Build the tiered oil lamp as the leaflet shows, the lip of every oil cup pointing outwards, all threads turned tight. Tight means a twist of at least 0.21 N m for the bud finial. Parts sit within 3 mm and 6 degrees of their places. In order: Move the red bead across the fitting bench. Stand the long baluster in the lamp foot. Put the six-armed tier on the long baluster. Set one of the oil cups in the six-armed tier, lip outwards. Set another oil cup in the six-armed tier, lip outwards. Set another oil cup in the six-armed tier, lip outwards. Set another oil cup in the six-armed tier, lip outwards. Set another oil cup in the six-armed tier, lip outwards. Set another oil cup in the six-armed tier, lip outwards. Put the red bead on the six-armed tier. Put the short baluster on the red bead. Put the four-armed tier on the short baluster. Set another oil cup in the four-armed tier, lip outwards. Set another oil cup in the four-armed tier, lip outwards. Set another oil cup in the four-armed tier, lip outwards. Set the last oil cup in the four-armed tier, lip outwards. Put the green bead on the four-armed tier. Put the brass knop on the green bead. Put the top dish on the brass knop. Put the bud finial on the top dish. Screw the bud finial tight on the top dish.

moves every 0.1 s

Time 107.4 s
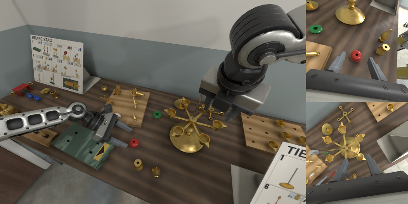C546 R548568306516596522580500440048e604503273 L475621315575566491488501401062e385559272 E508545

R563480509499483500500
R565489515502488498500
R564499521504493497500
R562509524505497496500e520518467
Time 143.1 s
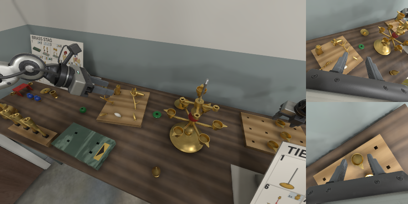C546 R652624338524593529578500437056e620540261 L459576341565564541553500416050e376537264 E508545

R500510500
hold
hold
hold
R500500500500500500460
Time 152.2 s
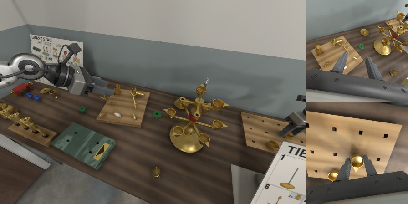C546 R646623322500600500600500501035e620538261 L459576341565564541553500416050e376537264 E508545

R481464496500506500500
R467464494500511500500
R456464492500515500500
R449464492500518501500
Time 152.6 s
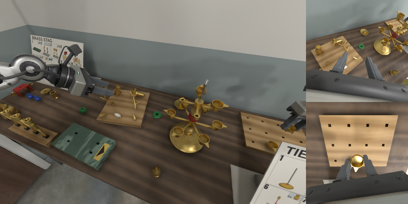C546 R633608319501600501599499486035e625529251 L459577341565564541553500415050e376537264 E508545

R447464491500519501500
R447464491499518501500
R447464491499518501500
R447464491500519500500e498485499
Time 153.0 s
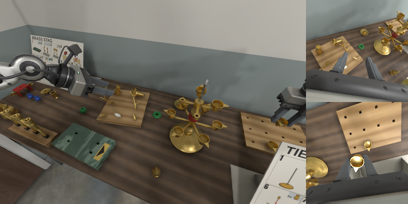C546 R610592315500600501591500459035e627523246 L459576341565564541553500415050e376537264 E508545

R447464491500519500500e495483506
R447464491499518501500e493482510
R446464492499518501500
R446464492500518501500
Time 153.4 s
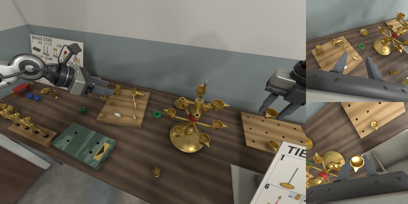C546 R587576311501600501577500436035e624515249 L459576341565564541553500416050e376537264 E508545

R446464491500518501500
R447464491499518500500
R447464491499519500500e477470522
R446464492500519501500e472467521
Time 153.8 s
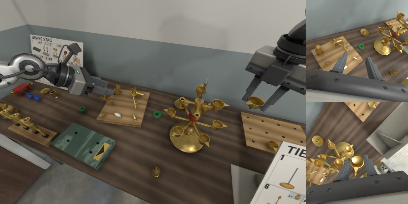C546 R564560307502600501556500417035e616504257 L459576341565564541554500416050e376537264 E508545

R446465492500519501500
R444470497499519501500
R441479504499521501500
R445495516500521501500
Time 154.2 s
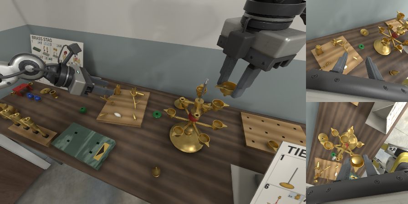C546 R540547306502600500529500404035e600491267 L459576341565564541554500416050e376537264 E508545

R453515528500519501500
R465532536500515502500
R477542540500511502500
R487542537501508501500e477519524
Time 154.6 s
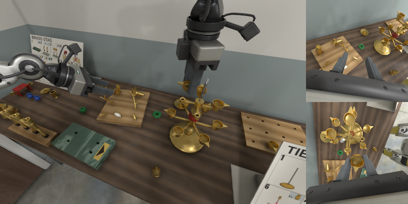C546 R524558319500600499506499400035e584493281 L459576341565564541554500416050e376537264 E508545

R492535530501505501500e483517518
R496523520501503501500
R499511509
R501503503
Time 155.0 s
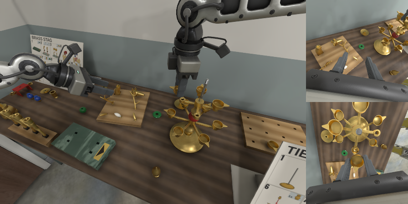C546 R521569328500600500501500400035e578499286 L459576341565564541553500416050e376537264 E508545

hold
hold
hold
R508505499
R515509499
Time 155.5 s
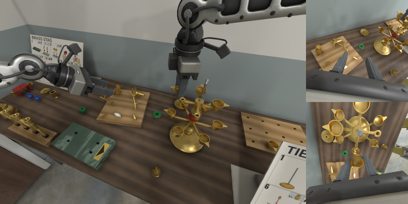C546 R523570328500600500501500400035e580499286 L459576341565564541553500416050e376537264 E508545

R512511500
R505510500
R501510500
R501510500
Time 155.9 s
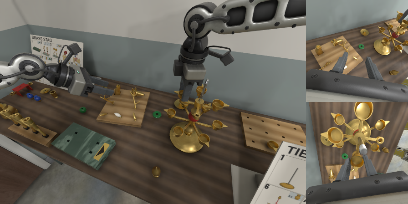C546 R526574328500600500501500400035e582501286 L459576341565564541553500416050e376537264 E508545

hold
hold
hold
R500500500500500500521
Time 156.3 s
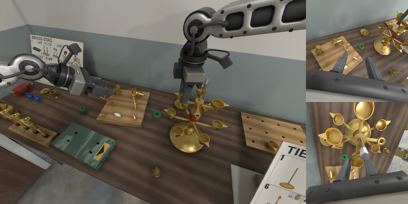C546 R526576328500600500501500400035e582502287 L459576341565564541553500416050e376537264 E508545

hold
hold
hold
R500491500
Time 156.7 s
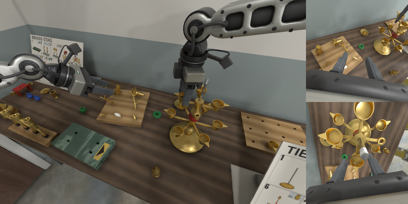C546 R526576328500600500501500400056e582502287 L459576341565564541553500416050e376537264 E508545

R501475500
R506461499500497500500
R513453498500494500500
R521449496500491500500
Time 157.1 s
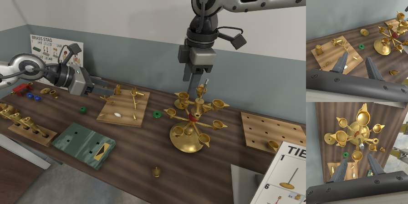C546 R529561328499600500505500400056e585496282 L459576341565564541553500415050e376537264 E508545

R528448495500487500500
R538461493500483500500
R549485490500478499500
R555510489500475499500
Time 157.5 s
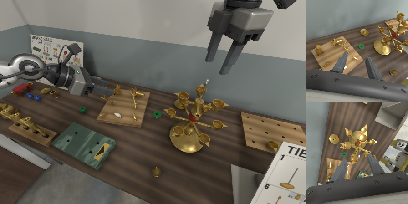C546 R545545325499600501530501405056e596494273 L459576341565564541553500415050e376537264 E508545

R553529490499476500500e538521479
R548540491499478500500
R545544492500479499500
R545545492500479499500
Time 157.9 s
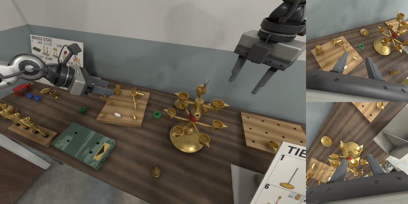C546 R567560321499600500561500421056e612504264 L459576341565564541553500415050e376537264 E508545

R545545491500480500500
R544544491500480500500
R544544492500480499500
R544545492500479499500e514520480
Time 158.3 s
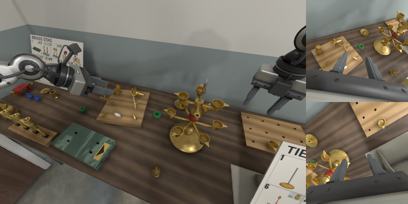C546 R586580317500600499582500443056e622516255 L459576341565564541553500415050e376537264 E508545

R544545492500479500500e512518480
R544544492501480500500e510518482
R545544491501480500500
R545544491500480500500
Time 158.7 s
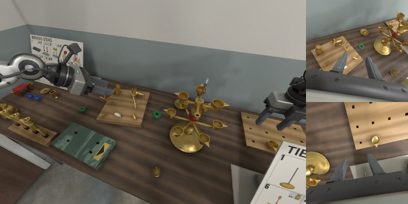C546 R606599314499600500596501471056e626524247 L459576341565564541553500416050e376537264 E508545

R544544492500480499500
R539539493500482499500
R531531494501486500500
R520520497501490500500
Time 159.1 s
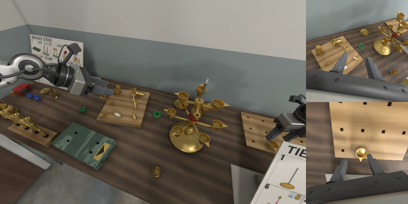C546 R623616310500600500600500496056e627530246 L459576341565564541553500416050e376537264 E508545

R508508499
hold
hold
hold
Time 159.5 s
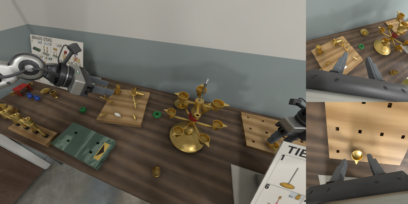C546 R625619310500600500600500501056e627531246 L459576341565564541553500416050e376537264 E508545

R500510500
R500519500
R500521500500499500500
R500517500
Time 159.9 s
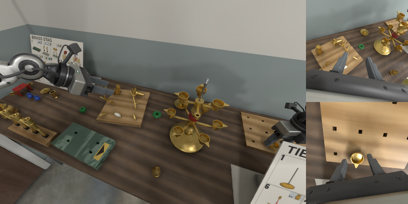C546 R625625310500600500600500501056e626533248 L459576341565564541553500416050e376537264 E508545

R500510500
hold
hold
hold
R501500500500500500460
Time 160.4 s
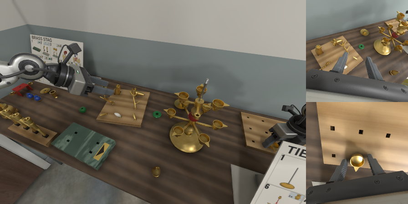C546 R625627310500600500600500501056e626534249 L459576341565564541553500416050e376537264 E508545

R501500500500500500460
R500500500500500500460
R500500500500500500490
R500491500500500500490
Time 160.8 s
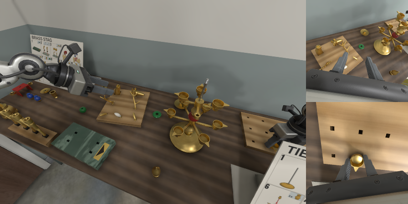C546 R625627310500600500600500501035e626534249 L459576341565564541553500416050e376537264 E508545

R499476500500500500490
R493464501
R483460500
R472458499
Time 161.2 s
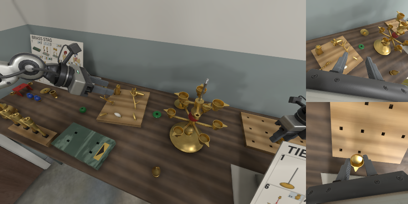C546 R622614310500600500600500501035e628530244 L459576341565564541553500415050e376537264 E508545

R462455498
R456454498
R454453498
R454453498
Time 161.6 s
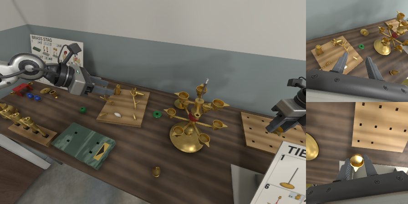C546 R604594309500600501600500501035e628525242 L459576341565564541553500415050e376537264 E508545

R454453498
R453454499
R453454499e489476520
R454453498
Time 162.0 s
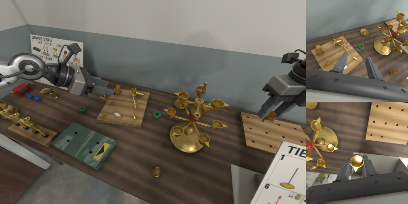C546 R584573309500600500600500501035e625517249 L459576341565564541553500416050e376537264 E508545

R454453498
R453455498
R451457499
R447468498
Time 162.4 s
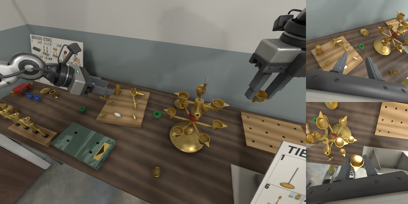C546 R563553308500600500600500501035e616506259 L459576341565564541554500416050e376537264 E508545

R442487498e469477529
R445511498e470486529
R455534499e475500528
R468545499500501501500e482510524
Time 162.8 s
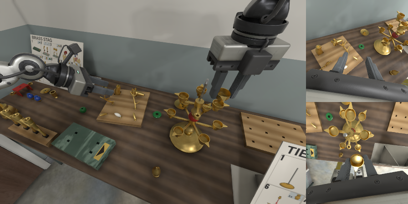C546 R540556307501600500600499501035e603500272 L459576341565564541554500416050e376537264 E508545

R479542499e488512518
R488529500
R495513500
hold
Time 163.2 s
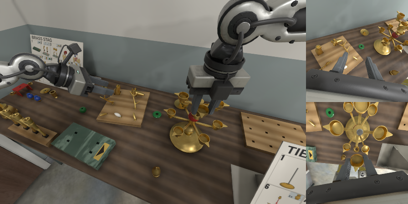C546 R534569306500600500600500500035e599504277 L459576341565564541553500416050e376537264 E508545

hold
hold
hold
R501504507500499500500
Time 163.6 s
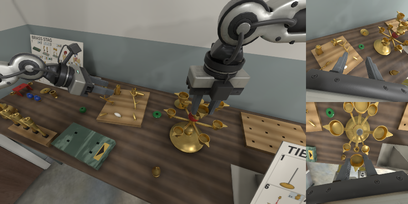C546 R534569307500600500600500501035e599504277 L459576341565564541553500416050e376537264 E508545

R502508513
R501510511
R500510505
R500510501
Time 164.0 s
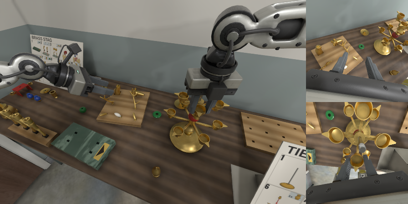C546 R534573310500600500600500501035e599506279 L459576341565564541554500416050e376537264 E508545

R500509500
R500506500
hold
hold
hold
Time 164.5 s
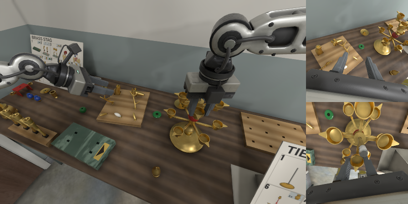C546 R534576310500600500600500501035e599508280 L459576341565564541553500416050e376537264 E508545

R500500500500500500513 L484505507499490502504
R501497500 L467510514497479504500
R502483499 L456513518494472506500
R508471498 L450515519493468506500
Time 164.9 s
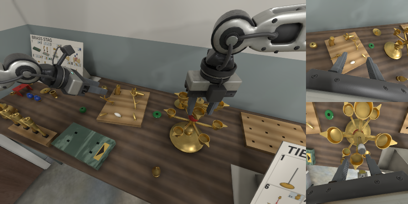C546 R535572310500600500600500501048e599506279 L447580346549570552574500432054e375536261 E508545

R525473494502500500500 L447516520492466506500
R544481490505500500500 L447517519491465505500
R556487492505500500500e540505456 L448520518491465503500
R561491499505499500500e536510455 L448526517491466502500
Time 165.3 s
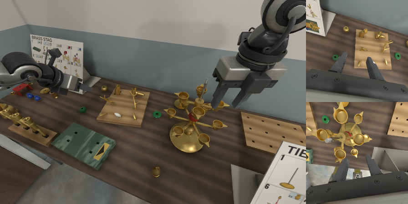C546 R551563307499600506600501501048e612506265 L424587354514580559597499478054e375537263 E508545

R561493509505500499500 L452537515491469501500
R561494517505500499500 L459545513492473501500e509510519
R560494522504500500500 L471553509494480500500
R556494524504500500500 L483555506497488500500
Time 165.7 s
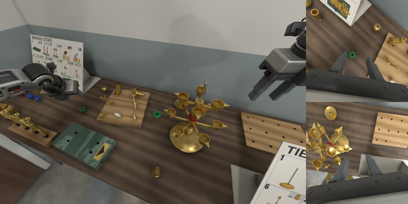C546 R578560313499599513600501502048e623512250 L406606360491586550598500518054e379542270 E508545

R546495521504500499500 L493549501499494500500
R534496517503500499500 L499537500
R519498509 L501521500
R506500503
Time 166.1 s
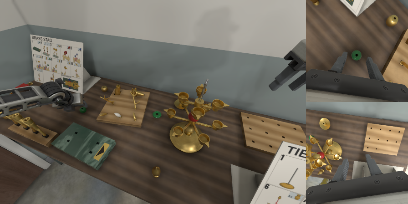C546 R593559320499599517600501502048e625515247 L404622360489586549597500523054e382548273 E508545

hold
hold
hold
hold
L500499500
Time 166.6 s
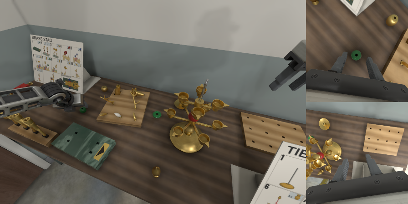C546 R593559321500599517600500502048e625515247 L404622360489586549597500523054e382548273 E508545

hold
hold
hold
L500510505
L499520508
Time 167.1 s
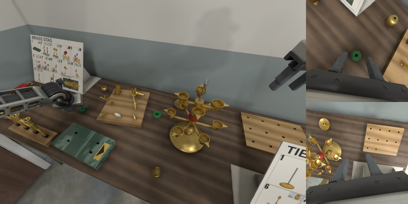C546 R593559321500599517600500502048e625515247 L404624361489586549597500523054e382548274 E508545

L499523507
L499518505
L500510503
hold
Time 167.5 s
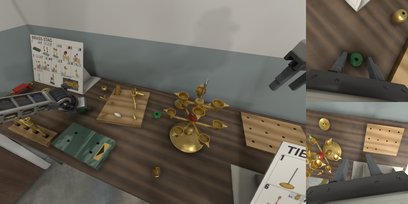C546 R593559321500599517600500502048e625515247 L404631363489586549597500523054e385552277 E508545

hold
hold
L500500500500500500460
L500500500500500500460
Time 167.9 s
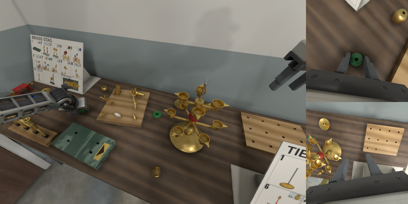C546 R593559321500599517600500502048e625515247 L404631363489586549597500523032e385552277 E508545

L500500500500500500464
hold
L500491500
L500475500
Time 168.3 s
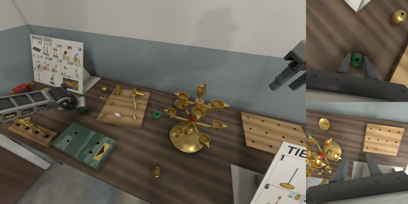C546 R593559321500599517600500502048e625515247 L404629363489587549597500523032e385552276 E508545

L500459500
L500449500
L503443499500501500500
L510438497500503500500
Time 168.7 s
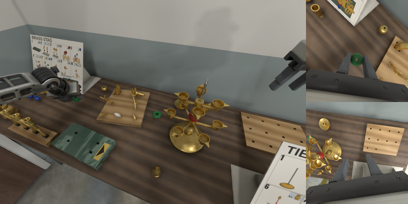C546 R593559321500599517600500502048e625515247 L405606363489586549598500522032e381544272 E508545

L523441493499507500500e495482496
L539449488499512500500e498486500
L552459484500515500500e501492504
L559468481500517500500e504494509
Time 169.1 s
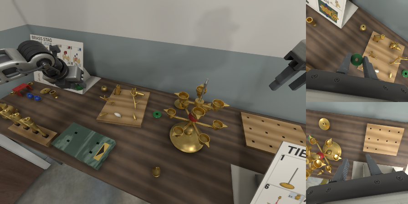C546 R593559321500599517600500502048e625515247 L423585357498586550600500503032e380539272 E508545

L562473480500519500500
L564477480500520500500
L565478479499520499500
L565478479500519499500
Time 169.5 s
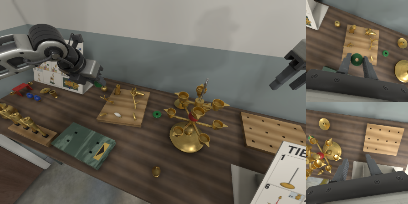C546 R593558321500599517600500502048e625515247 L450575348513587548597500474032e384537279 E508545

L564478478500519500500
L563478478500519500500
L563478479500520500500
L563478478500520500500e535491532
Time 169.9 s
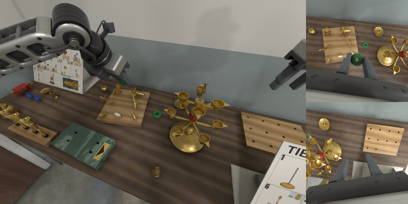C546 R593558321500599517600500502048e625515247 L478565339526587543585501447032e395536293 E508545

L563478478500519499500e538488530
L563478478500519499500
L563478478500519499500
L562478477500519500500
